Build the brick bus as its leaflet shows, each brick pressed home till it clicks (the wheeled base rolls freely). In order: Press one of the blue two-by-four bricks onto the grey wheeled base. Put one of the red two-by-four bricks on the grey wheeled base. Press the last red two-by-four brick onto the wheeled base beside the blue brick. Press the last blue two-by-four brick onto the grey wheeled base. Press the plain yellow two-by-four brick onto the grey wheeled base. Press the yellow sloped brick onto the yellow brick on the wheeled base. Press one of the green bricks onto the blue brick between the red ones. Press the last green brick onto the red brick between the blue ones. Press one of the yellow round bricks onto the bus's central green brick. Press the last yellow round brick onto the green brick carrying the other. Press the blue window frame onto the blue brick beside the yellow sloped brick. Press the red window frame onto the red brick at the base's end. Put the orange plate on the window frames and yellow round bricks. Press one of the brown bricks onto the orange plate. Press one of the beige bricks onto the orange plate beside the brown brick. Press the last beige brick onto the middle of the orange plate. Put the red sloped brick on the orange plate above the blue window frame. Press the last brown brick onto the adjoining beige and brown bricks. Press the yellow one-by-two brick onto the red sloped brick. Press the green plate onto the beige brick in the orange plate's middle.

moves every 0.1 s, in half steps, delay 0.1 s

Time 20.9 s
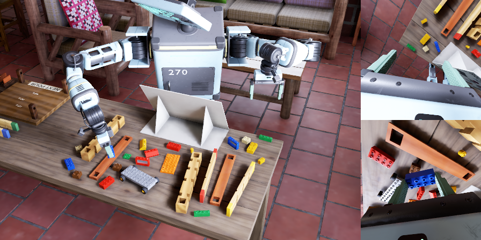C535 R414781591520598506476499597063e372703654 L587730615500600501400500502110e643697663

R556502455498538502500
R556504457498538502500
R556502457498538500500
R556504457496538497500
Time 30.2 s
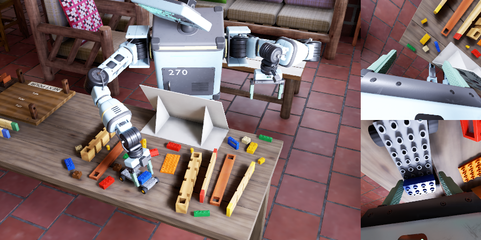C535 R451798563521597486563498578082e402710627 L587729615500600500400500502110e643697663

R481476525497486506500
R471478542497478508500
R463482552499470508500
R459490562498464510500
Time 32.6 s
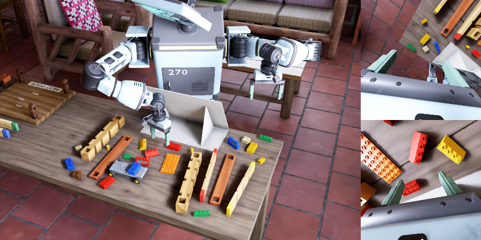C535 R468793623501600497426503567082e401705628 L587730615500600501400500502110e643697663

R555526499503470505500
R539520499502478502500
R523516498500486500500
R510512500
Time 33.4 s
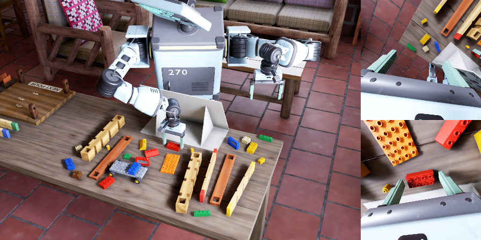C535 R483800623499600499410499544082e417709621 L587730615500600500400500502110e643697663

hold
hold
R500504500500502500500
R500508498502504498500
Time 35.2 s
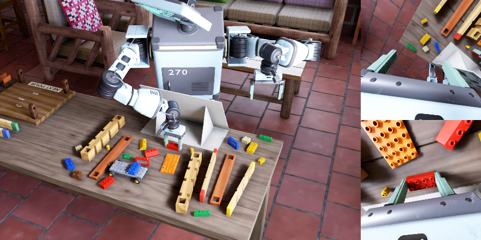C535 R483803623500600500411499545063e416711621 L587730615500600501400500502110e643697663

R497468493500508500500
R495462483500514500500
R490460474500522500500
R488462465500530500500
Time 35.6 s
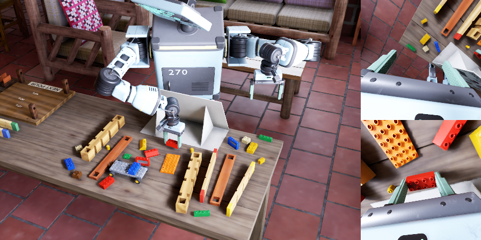C535 R482796621500600500414500550063e414707622 L587730615500600501400500502110e643697663

R485464457500534500500
R484470453500538500500
R482472450500540500500e487480506
R480476448500540500500
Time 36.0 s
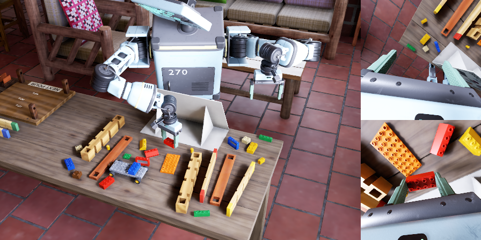C535 R479789612500600500429500570063e410703623 L587730615500600501400500502110e643697663

R481482446498538500500
R481490446498538500500
R481494444498540500500
R481496444500540500500
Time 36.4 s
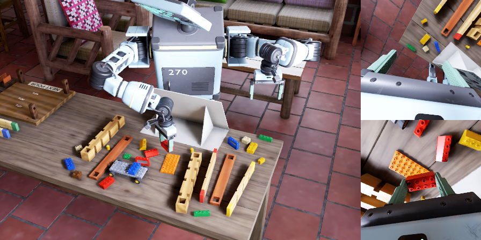C535 R475785601500600500452500588063e408701624 L587730615500600501400500502110e643697663

R481496444500540500500
R479496444500538500500e507498497
R479496444498538500500
R481494444498538500500
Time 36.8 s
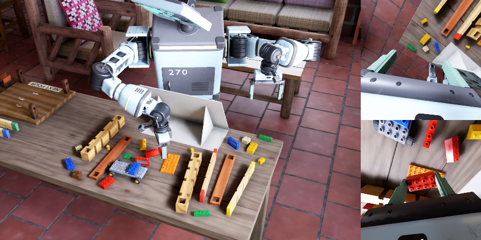C535 R471784589500600501480499598063e408702624 L587730615500600501400500502110e643697663

R481496444500540500500
R479498444500540500500
R479502444498540500500
R481506444498538502500
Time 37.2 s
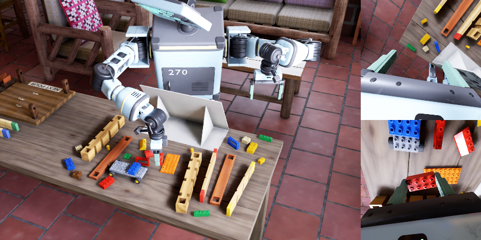C535 R466783577500600501509499600063e411703623 L587730615500600501400500502110e643697663

R481510446500538502500e528510491
R483514446500538500500e530512491
R483516446498540500500e530518491
R483522455498538500500e528522493
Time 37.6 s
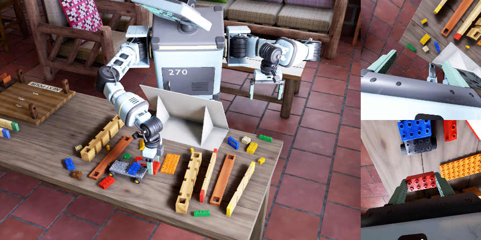C535 R462785567500600501534499594063e416706621 L587730615500600500400500502110e643697663

R486522463498534500500
R490520474498528500500
R496520485500520500500
R497514493500510500500
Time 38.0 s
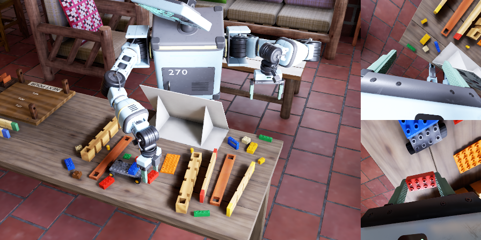C535 R459790557500600500559500581063e422711620 L587730615500600501400500502110e643697663

R500510498500504500500
hold
R500502500
hold
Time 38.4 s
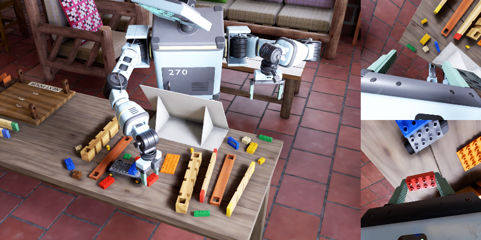C535 R458792556500600500563500577063e423712619 L587730615500600501400500502110e643697663

R500500500
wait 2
R494492511500496500500
R484484524500490500500
R471480542500482500500
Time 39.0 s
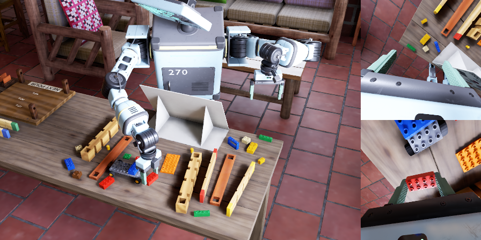C535 R458791558500600500562500579063e422712620 L587730615500600501400500502110e643697663

R462482558502476500500
R459494562502472500500e429474526
R464508557502472500500
R475518542502480498500
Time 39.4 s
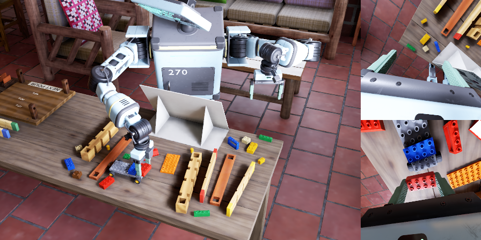C535 R451788568500600500549500587063e407706624 L587730615500600501400500502110e643697663

R486518524502486498500
R494518511
R498510502
hold
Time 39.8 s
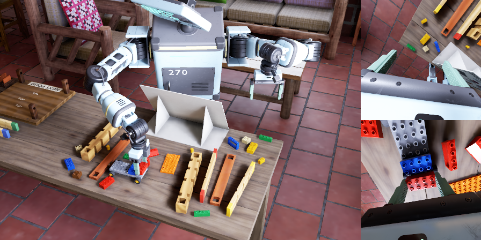C535 R447792574500600501538499592063e402707627 L587730615500600501400500502110e643697663

hold
hold
R496502501
R491504503500500502500
R493506503
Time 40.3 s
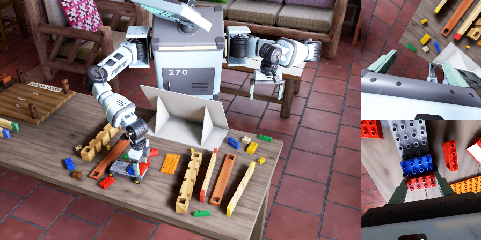C535 R447792574500600501539499592063e401707627 L587730615500600501400500502110e643697663

R498506502
R498508500
R498508498
R500512500
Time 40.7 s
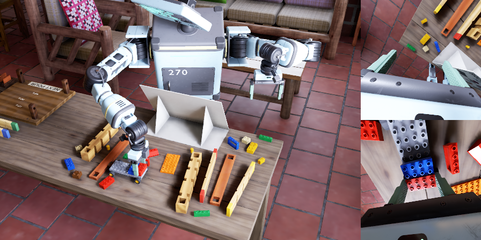C535 R446794575500600501539499592063e401708627 L587730615500600501400500502110e643697663

R499518504
R497528506
R495536507
R494540509504500503500
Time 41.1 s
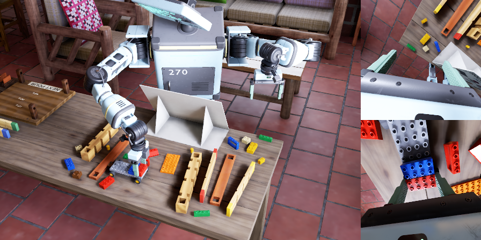C535 R446795575500600500539500592063e401709628 L587730616500600500400500502110e643697663

R494540509
R494542509
hold
hold
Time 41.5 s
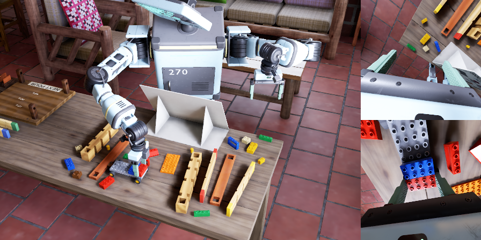C535 R446795575500600500539500592063e401709627 L587730616500600500400500502110e643697663

R499522504
R502506500500500500512e505494497
R502502498
hold
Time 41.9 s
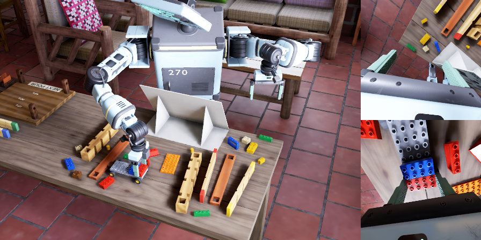C535 R447795575500600501539499592072e402709627 L587730615500600501400500502110e643697663

hold
R502496502
R500492500
R498482500
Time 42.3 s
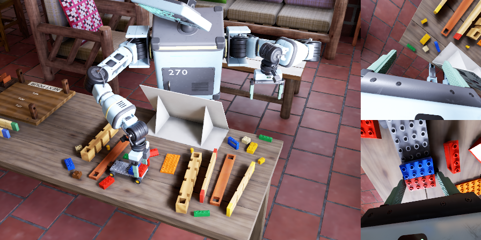C535 R447795575500600501539499592075e402708627 L587730615500600500400500502110e643697663

R496470499
R494462499500502500500
R479460492500506500500
R458462485500510502500
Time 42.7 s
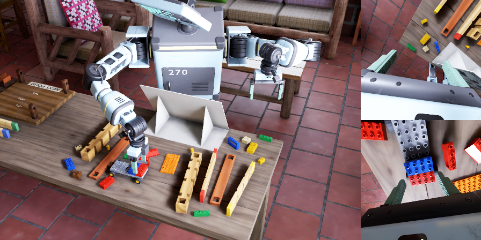C535 R446788574500600500540500592075e400705628 L587730615500600500400500502110e643697663

R433474478500514502500
R416484471500520500500e473494518
R404504467500524500500e477504516
R404520467500524500500e484516511
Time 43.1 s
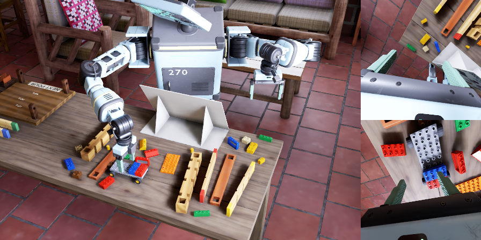C535 R431783569500600500551500586075e395703631 L587730615500600501400500502110e643697663

R413538473500522500500e493524505
R427546475498518500500
R448542483498514500500
R467532490500510502500
